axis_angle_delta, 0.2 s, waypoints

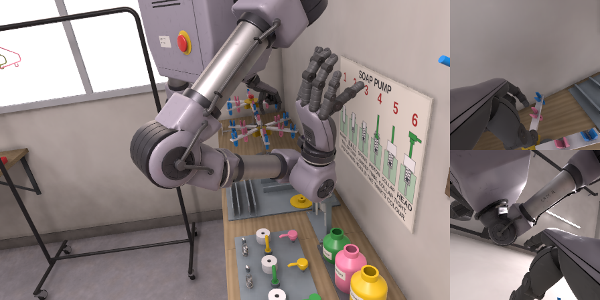R 71 -301 593, 60 -28 75, -75 12 65, 96, tips 15 -12 123, 26 105 124, 5 106 125, -16 106 122, -40 102 103. L 482 336 262, 0 0 -100, -92 39 0, 29, tips 15 -16 124, 23 -76 125, 5 -44 74, -11 -40 66, -27 -38 60. Base. Camera -418 -645 747, 49 75 -44, 79 -59 -14

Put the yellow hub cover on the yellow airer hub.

right position: 0.0 0.0 0.0; thumb: 0.0 0.0 0.0; index: 0.0 0.0 0.0; middle: 0.0 0.0 0.0; ring: 0.0 0.0 0.0
left position: 0.0 0.0 0.0; gripper: 2.8; thumb: 0.0 0.0 0.0; index: 0.0 0.0 0.0; ring: 0.0 0.0 0.0; little: 0.0 0.0 -0.1
base: -1.2 -0.3 -2.4
